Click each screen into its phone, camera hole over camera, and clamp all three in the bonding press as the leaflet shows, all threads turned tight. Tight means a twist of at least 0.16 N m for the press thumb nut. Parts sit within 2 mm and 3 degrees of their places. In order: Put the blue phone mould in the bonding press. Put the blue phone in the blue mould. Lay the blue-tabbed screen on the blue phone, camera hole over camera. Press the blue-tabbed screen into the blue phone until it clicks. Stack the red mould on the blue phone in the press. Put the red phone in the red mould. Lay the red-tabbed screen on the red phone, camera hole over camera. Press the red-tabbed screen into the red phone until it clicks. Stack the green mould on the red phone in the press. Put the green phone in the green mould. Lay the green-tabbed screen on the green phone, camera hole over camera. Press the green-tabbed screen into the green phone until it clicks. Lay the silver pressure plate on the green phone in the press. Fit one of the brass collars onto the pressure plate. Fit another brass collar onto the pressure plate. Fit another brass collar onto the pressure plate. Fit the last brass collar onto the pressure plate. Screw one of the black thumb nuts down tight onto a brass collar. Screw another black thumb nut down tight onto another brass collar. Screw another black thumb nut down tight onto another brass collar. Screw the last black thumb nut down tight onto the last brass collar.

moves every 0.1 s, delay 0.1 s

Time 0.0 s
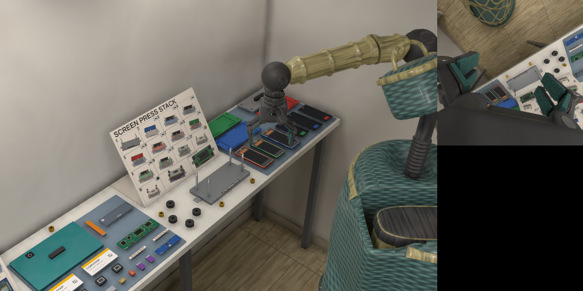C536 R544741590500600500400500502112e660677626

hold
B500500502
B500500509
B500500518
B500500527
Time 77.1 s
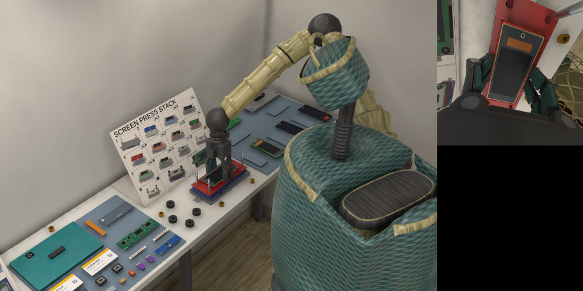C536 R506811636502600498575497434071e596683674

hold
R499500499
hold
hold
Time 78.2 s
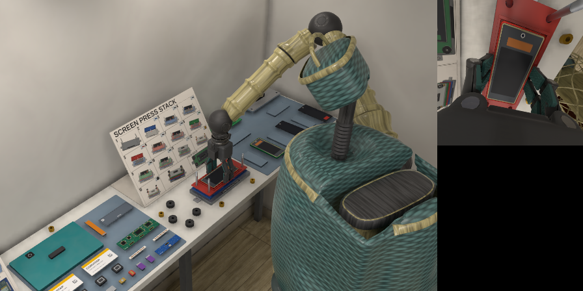C536 R506811636500600500576500435071e595682674

hold
hold
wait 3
R500494500
R500485500
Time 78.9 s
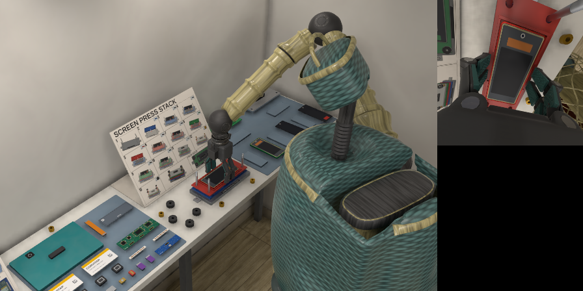C536 R506811636500600500576500435081e596682673

R500472500
R501462500
R504457503500499500500
R508457508500497500495e530486498
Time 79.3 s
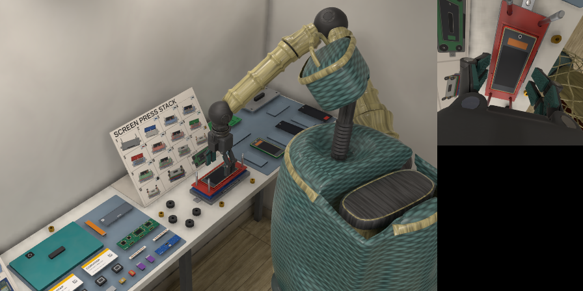C536 R506800636500600500576500434081e600677672

R516468517500494500500
R523481525499490499500
R530494533499488499500
R534502538500486500500
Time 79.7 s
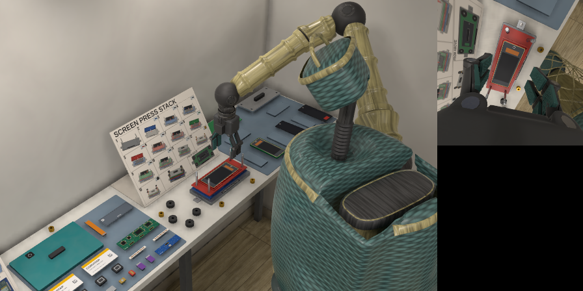C536 R514785644500600500583500444076e621674673

R536506539500485500500
R536506539500485499500
R536507539501486499500e545519506
R535507539501486500500
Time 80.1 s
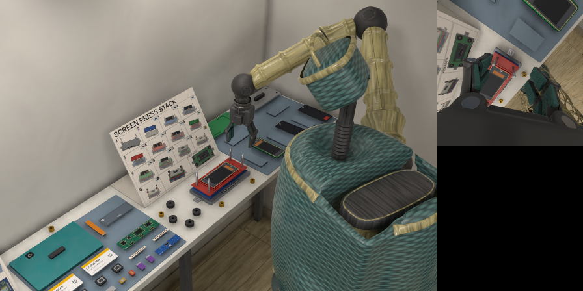C536 R530788662500600500593500463076e641682677

R536507539500485500500
R536507539500485500500
R535507538501485499500
R535507538501486499500
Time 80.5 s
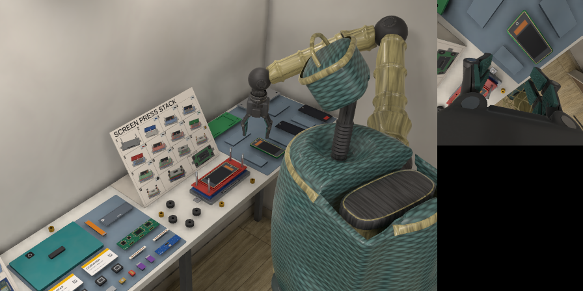C536 R543790677499600500598501482076e656688677

R535507539500486500500
R536507539500485500500e534520496
R536507539501485499500e532518495
R535506538501486499500e528516494
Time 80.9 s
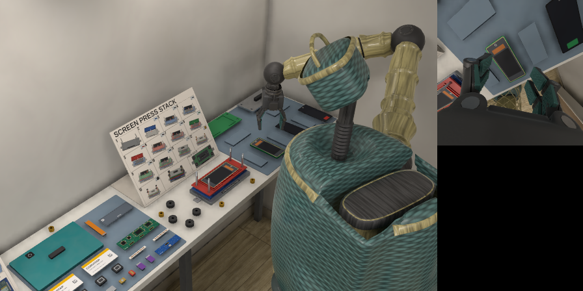C536 R559793694499600499600501505076e672696675

R535506538501486500500
R535506539500485500500
R535506539500485499500
R535507539501485499500
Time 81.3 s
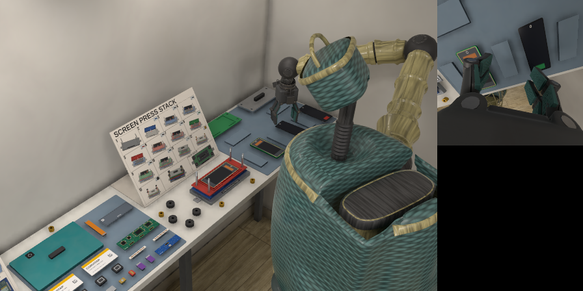C536 R575796711499600500596501527076e683703672

R535507538501485500500
R535506538500486500500
R535506538500486500500
R535506538501485500500
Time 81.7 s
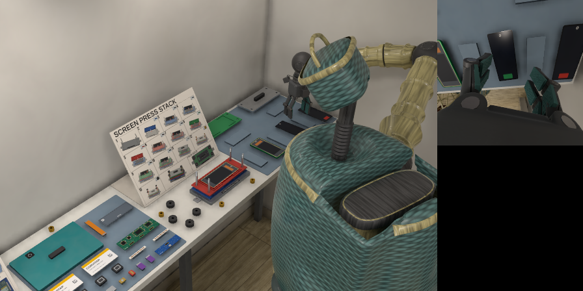C536 R590799728499600499588501547076e691708670

R535506538501485500500
R535506538501486499500
R531509534501487499500
R525513529501489500500e502513502
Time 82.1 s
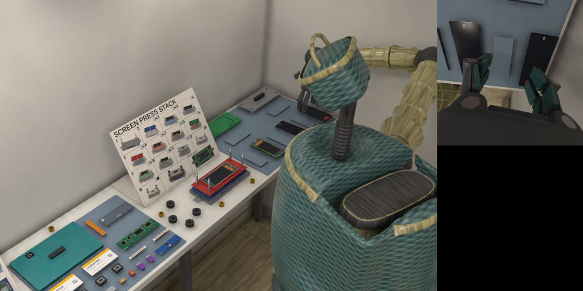C536 R606802745499600499575501566076e694712669

R517518519501493500500e499513504
R510522510501496499500
R503517504
R499508501
